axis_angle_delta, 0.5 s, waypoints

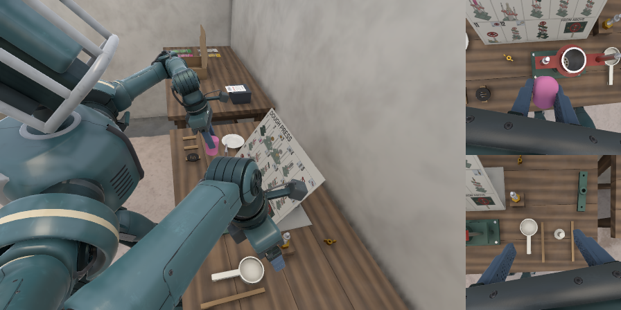R 400 -266 325, 35 -3 -94, 16 -98 9, 92. L 376 120 283, 32 -11 -94, -31 -95 0, 31. Base. Camera 260 -451 749, 24 70 -67, 96 -27 5

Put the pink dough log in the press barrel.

right position: 0.0 0.0 0.0; rotation: -0.20 0.98 0.08 0.3
left position: 3.6 -8.4 -0.3; rotation: -0.05 -0.07 -1.00 9.1; gripper: 3.1
base: 0.0 0.0 0.0
